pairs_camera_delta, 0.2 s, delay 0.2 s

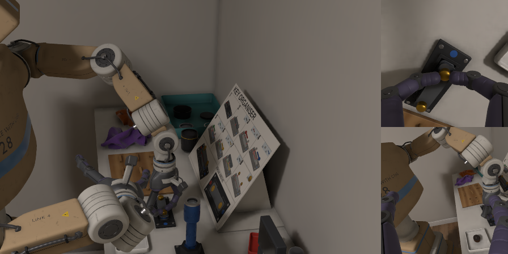R -163 86 1137, -24 -37 90, 91 23 34, 126, tips 0 -74 146, 0 74 147. L -74 238 1480, -3 89 45, -72 29 -63, 10, tips 0 14 129, 0 -13 130. Base. Camera 1716, 3 -90 -44

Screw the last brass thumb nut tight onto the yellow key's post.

R: position x=+0 y=+0 z=+0 rotation rx=-0.1 ry=+0.0 rz=+0.0 | L: position x=+0 y=+0 z=+0 rotation rx=+0.0 ry=+0.2 rz=+0.1 grip=+6 thumb thumb_x=+0 thumb_y=+4 thumb_z=+0 index index_x=+0 index_y=-3 index_z=+0 | base forward=+0 left=+0 turn_left=+0.0
